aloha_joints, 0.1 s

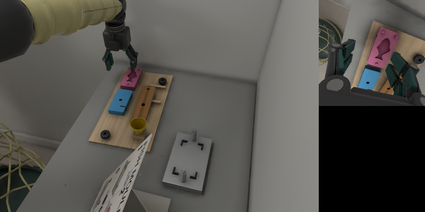R joints 111 3 66 94 111 66 1, 658 225 86, 1 1 -100, 99 -14 1, 78. Torso joints 614. Camera 839 -600 711, -4 70 -71, 100 3 -2
[1.937, 0.051, 1.146, 1.643, 1.929, 1.158, 0.014, 0.70, 0.614]

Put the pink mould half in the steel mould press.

[1.940, 0.088, 1.135, 1.660, 1.933, 1.159, 0.023, 0.70, 0.614]
